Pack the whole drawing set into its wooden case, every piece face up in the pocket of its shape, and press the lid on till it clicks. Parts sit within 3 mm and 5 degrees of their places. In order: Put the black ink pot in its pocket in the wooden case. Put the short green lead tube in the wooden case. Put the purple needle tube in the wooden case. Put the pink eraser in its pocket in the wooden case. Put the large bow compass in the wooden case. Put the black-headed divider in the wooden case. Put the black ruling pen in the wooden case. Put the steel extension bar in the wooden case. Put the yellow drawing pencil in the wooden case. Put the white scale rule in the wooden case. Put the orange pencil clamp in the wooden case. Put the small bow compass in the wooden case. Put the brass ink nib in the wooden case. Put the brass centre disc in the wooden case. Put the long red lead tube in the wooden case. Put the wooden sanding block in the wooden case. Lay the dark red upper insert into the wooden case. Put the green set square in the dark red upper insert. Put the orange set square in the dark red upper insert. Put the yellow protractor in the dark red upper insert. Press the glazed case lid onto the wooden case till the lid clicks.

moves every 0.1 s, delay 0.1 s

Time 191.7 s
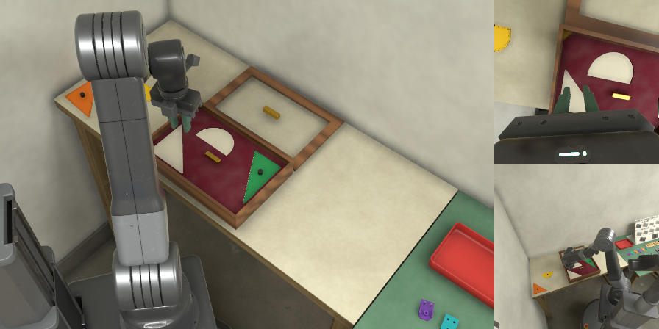C553 R460773486503600505592499462024e451649418

R444504532502490501500
R444505532502490501500
R444505532502490500500
R444506532502491500500
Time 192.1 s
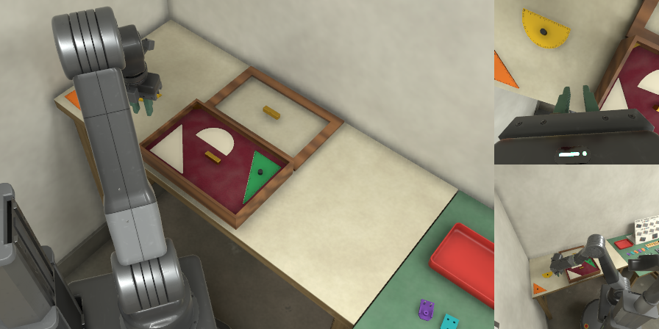C553 R435774501502600507597500476024e440656426

R445506532502491501500
R445506532502490501500
R447507530502490500500
R454508526502492500500
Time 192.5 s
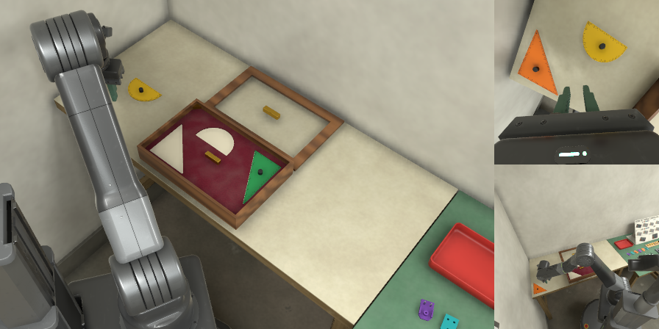C553 R410777515501599510600500491024e427666435

R463507522501494501500
R475507515501495501500
R485507508
R494505503
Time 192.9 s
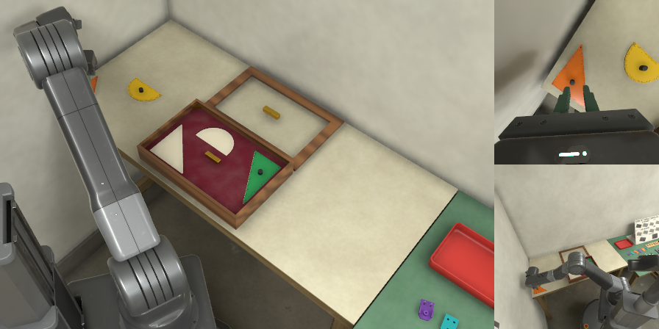C553 R393781525500599511600499501024e417676442

R499503501
hold
hold
hold
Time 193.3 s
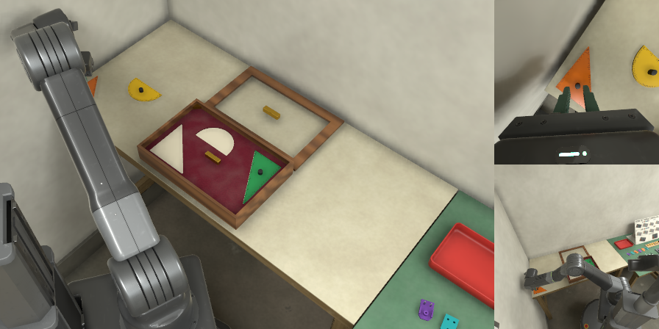C553 R391782526500599512600500502024e416678443

hold
R502500500
R503500500
hold
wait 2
